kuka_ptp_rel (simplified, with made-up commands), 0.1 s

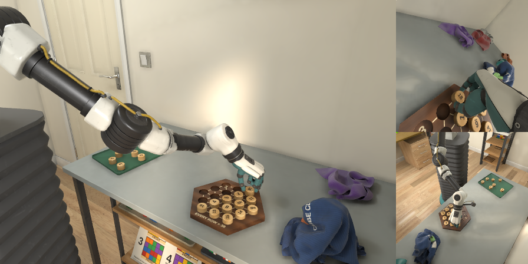R joints 3 48 50 14 -52 79, 276 -747 821, 0 0 -100, 3 -100 0, 17, tips 15 23 124, 15 65 125, 6 45 63, -10 43 56, -22 42 51. Torso joints 446. Base. Camera -492 -715 1359, 90 18 -40, 19 -98 -1

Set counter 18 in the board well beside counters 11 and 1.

PTP_REL {A1 0.34, A2 -0.24, A3 -0.54, A4 -0.27, A5 0.30, A6 -0.12}
GRIP(1.3)
